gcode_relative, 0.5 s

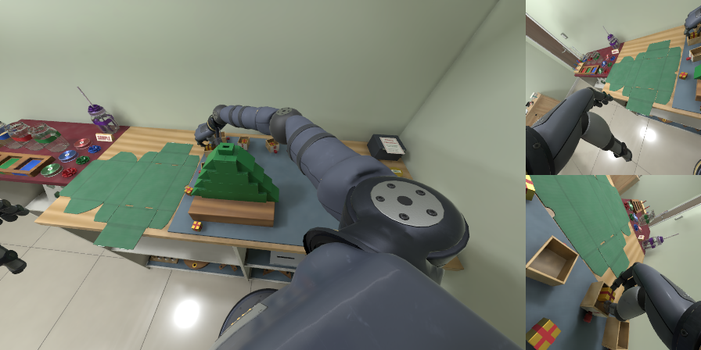R 765 -290 68, 27 -21 -94, 62 79 0, 10, tips 15 29 124, 16 65 125, 7 45 63, -10 43 56, -22 42 51. L 460 180 332, 0 0 -100, -100 0 0, 96, tips 15 12 123, 21 -106 124, 4 -106 125, -13 -107 122, -28 -104 102. Base. Head -42 50. Camera 108 -52 618, 48 -43 -77, -67 -74 0

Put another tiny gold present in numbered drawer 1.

T1 G91 G1 X0.0 Y0.0 Z0.0 A0.0 B0.0 C-0.5 S24.6
T1 M100 (thumb) -5.0 -33.3 5.9
T1 M100 (index) -4.3 22.1 5.5
T1 M100 (little) -0.4 0.0 -1.0
